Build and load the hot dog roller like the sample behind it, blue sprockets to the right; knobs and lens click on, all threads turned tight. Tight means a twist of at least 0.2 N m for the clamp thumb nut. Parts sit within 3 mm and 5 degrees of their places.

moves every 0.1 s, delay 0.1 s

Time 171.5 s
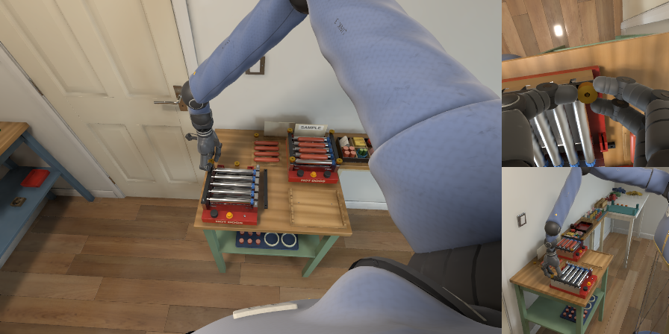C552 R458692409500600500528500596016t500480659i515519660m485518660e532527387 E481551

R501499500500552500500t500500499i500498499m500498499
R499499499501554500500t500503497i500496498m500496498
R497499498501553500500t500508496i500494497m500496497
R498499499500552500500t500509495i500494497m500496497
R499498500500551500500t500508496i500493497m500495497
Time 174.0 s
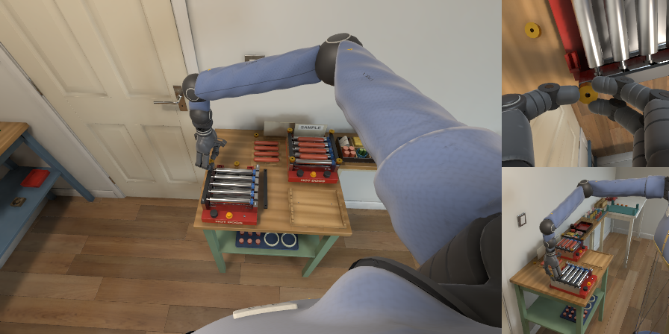C552 R457693410500600500456500410011t500482658i515516660m485514659e556569389 E481551

R499498499500527500500t500515491i500486493m500487493
R499498499500527500500
R499498499500527500500
R500498499501527500500e498503500
R499498499501527500500e497492501
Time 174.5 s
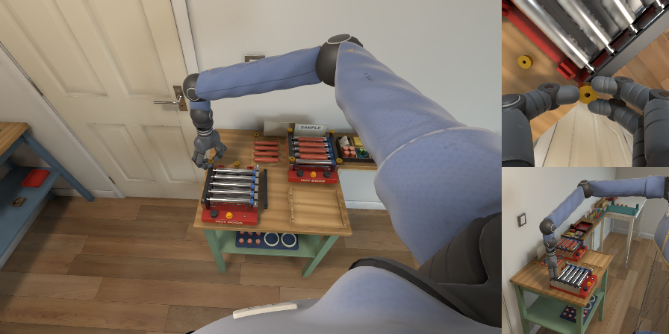C552 R457693410500600500418500442011t500482658i515516660m485514659e556570389 E481551

R499498499500527500500
R499498499500527500500e498503500
R499498499500528500500
R499498499500528500500e498500500
R500498499500527500500e496494501
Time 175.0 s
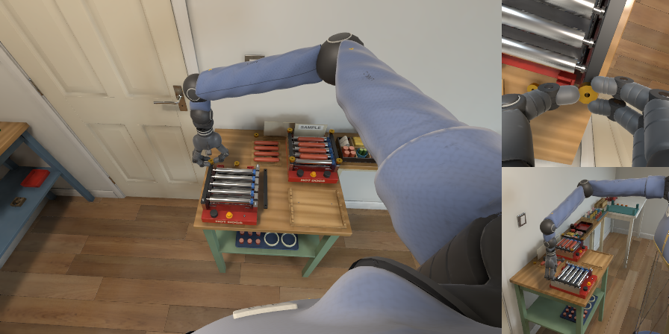C552 R458692410500600500401500489011t500482658i515516660m485514659e557569389 E481551

R500498499500527499500
R499497499500528500500
R499498499500528500500e501507499
R500498499500528500500e496495501
R500498499501526500500e497493501
